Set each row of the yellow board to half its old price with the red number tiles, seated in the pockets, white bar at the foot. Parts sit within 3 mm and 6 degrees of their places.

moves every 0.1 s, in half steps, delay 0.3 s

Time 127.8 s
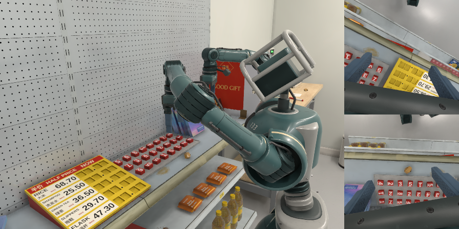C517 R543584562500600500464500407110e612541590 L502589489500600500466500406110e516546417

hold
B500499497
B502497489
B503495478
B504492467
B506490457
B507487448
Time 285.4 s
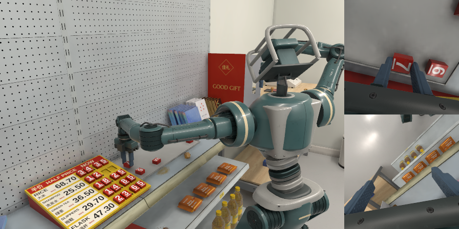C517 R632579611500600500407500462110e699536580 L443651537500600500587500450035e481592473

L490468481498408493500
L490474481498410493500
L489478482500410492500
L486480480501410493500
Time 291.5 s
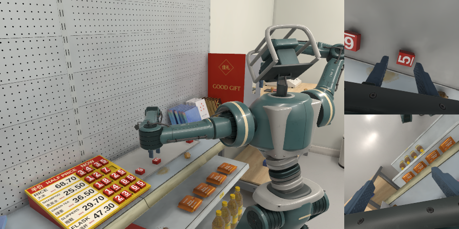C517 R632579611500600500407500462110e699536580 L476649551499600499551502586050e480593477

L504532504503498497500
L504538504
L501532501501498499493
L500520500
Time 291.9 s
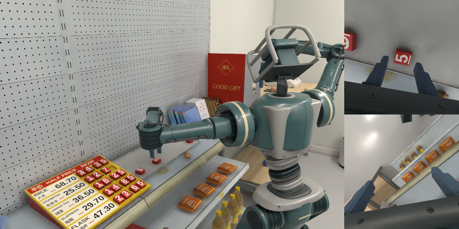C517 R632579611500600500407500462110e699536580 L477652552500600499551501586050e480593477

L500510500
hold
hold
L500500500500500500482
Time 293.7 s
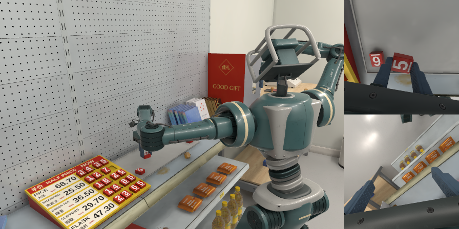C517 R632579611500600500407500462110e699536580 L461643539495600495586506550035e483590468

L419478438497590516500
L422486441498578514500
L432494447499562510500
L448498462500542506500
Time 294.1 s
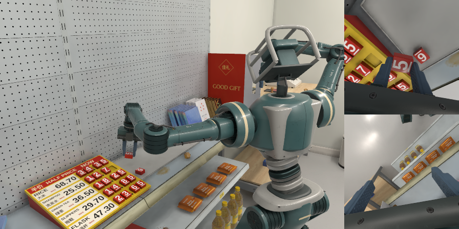C517 R632579611500600500407500462110e699536580 L443636525483599499597517483035e487589458

L467504476500526506500
L484504488500512503500
hold
hold
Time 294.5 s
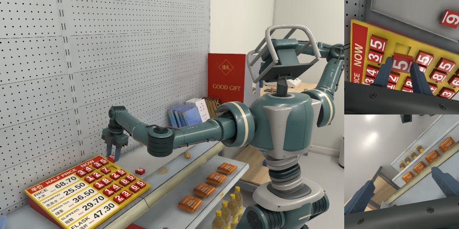C517 R632579611500600500407500462110e699536580 L430635515478597507581522446035e490588454

hold
hold
hold
L505516512499500499500
L508534524
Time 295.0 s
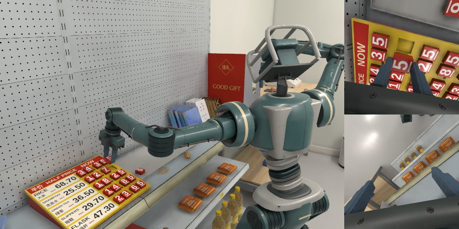C517 R632579611500600500407500462110e699536580 L428635514477597508579523443035e490588454

L505540521497500500500
L502534513
L502526507
L502518504
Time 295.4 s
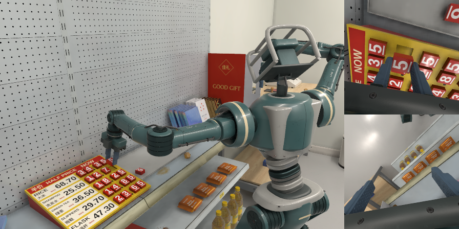C517 R632579611500600500407500462110e699536580 L429641517478597506579522443035e489588456

L503512503
L504508501501500499500
L501510501501502496500
L499512501500502492500
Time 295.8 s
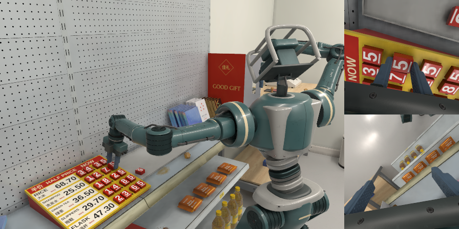C517 R632579611500600500407500462110e699536580 L430645518477597506579522443035e489588456

L496514502499502489500
L496516502501502487500
L496516502501500493500
hold
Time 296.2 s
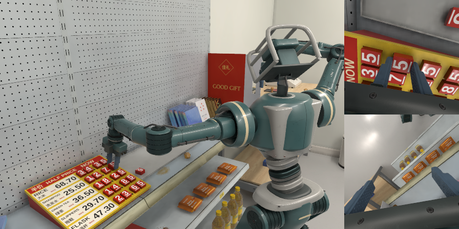C517 R632579611500600500407500462110e699536580 L430645518483598507580518442035e488589458

hold
L499504499
L498488496499500501500
L497464489499498510500
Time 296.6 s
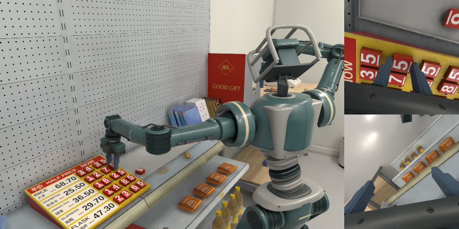C517 R632579611500600500407500462110e699536580 L430646518486599508580516442035e487589459

L498444482500498518500e515504471
L496452478501498514500e514504478
L493474483
L495492490
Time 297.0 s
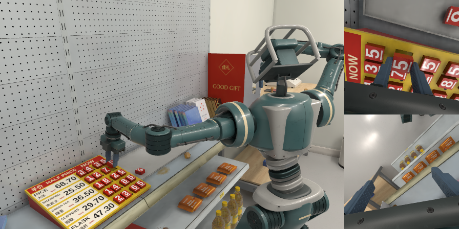C517 R632579611500600500407500462110e699536580 L429639516479598507579521443035e489589456

hold
hold
hold
L503516511499500499500
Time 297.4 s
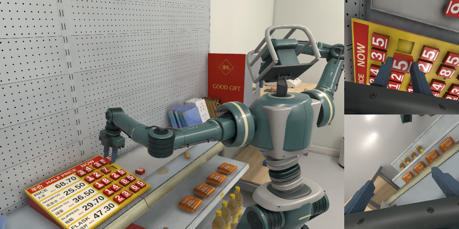C517 R632579611500600500407500462110e699536580 L428635514477597508579523443035e490589454

L508534521497500497500
L508540521
L504536514
L500526508
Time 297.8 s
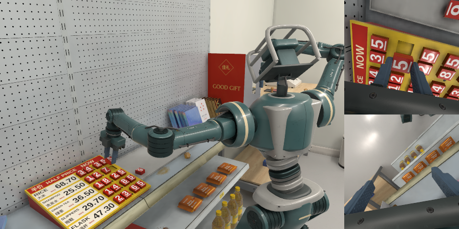C517 R632579611500600500407500462110e699536580 L429639516478597507579522443035e489589455

L499518504
L501510501
L504506501
L504510501500502497500
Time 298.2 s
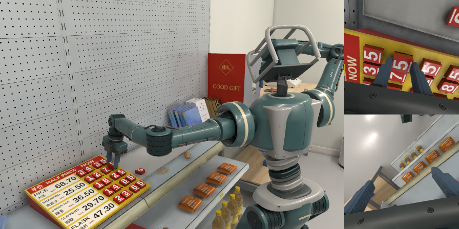C517 R632579611500600500407500462110e699536580 L430645518478597506579521443035e488589457

L501512501500502492500
L499514501501502487500
L497516503502502486500
hold
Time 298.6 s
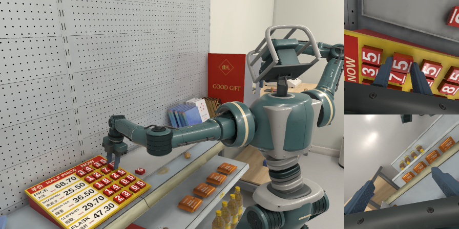C517 R632579611500600500407500462110e699536580 L430645518480598507579520443035e488589457

hold
hold
L500502503500500500515
hold
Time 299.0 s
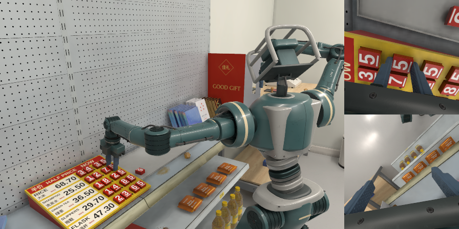C517 R632579611500600500407500462110e699536580 L429647518486599507580516442035e487589459

hold
hold
hold
hold
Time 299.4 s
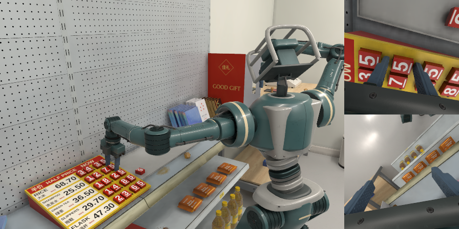C517 R632579611500600500407500462110e699536580 L429648519486599507580516442050e487589459

L503488500
L504474498
L504454496500502500500
L501440493500504500505
L502430486500510500500
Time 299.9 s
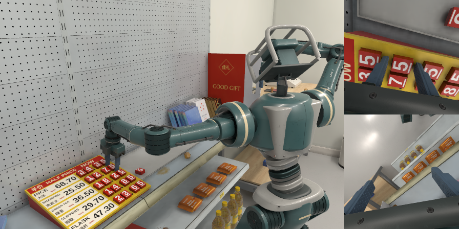C517 R632579611500600500407500462110e699536580 L430646519486599507580516442050e487589459

L505424480500514500540
L504426474500518500540
L503434473500520500540
L503446473500520500537e500504497
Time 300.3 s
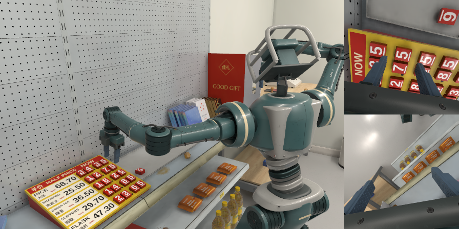C517 R632579611500600500407500462110e699536580 L430632516486599508577516438059e488589457

L504458474499518499500e503506497
L503472481499512499500e501504499
L502484489500508500500
L501494496
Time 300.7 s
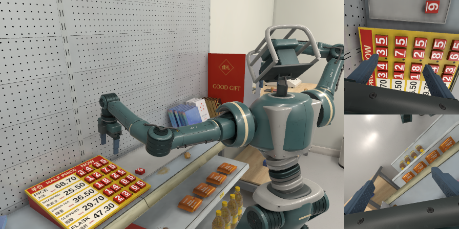C517 R632579611500600500407500462110e699536580 L431618510488599511567516427095e489589456

hold
hold
hold
hold
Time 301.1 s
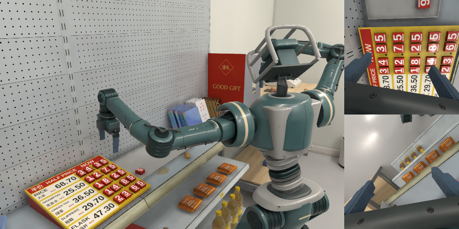C517 R632579611500600500407500462110e699536580 L431615508489599511563516424109e489589456

hold
hold
hold
hold
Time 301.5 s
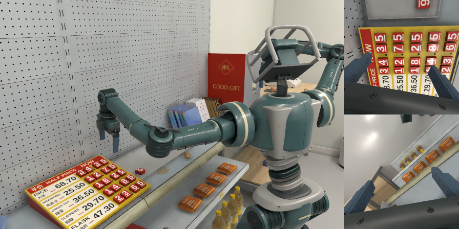C517 R632579611500600500407500462110e699536580 L431615508489599511563516424109e489589456

hold
hold
hold
hold
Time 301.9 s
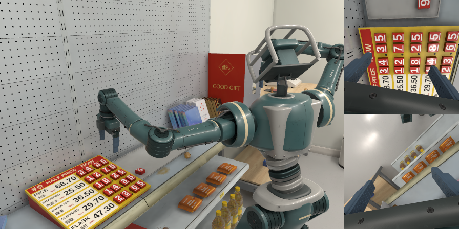C517 R632579611500600500407500462110e699536580 L431615508489599511563516424109e489589456

done
